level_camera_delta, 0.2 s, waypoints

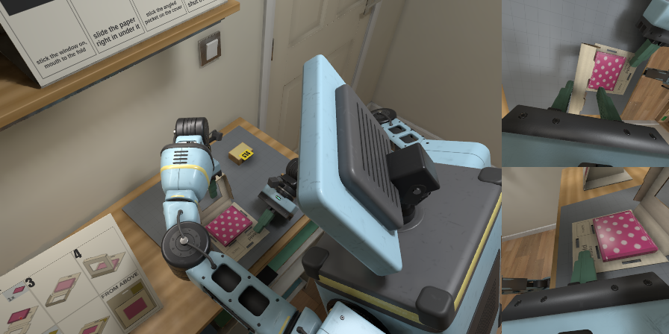R 48 960 581, -59 51 -62, -72 0 69, 0. L -101 859 647, 12 99 -10, 70 -15 -70, 44. Base. Camera 990, 2 76 65, 100 -3 0

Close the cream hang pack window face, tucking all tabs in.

R501512501502500497500 L521490480493500495499 B500500500
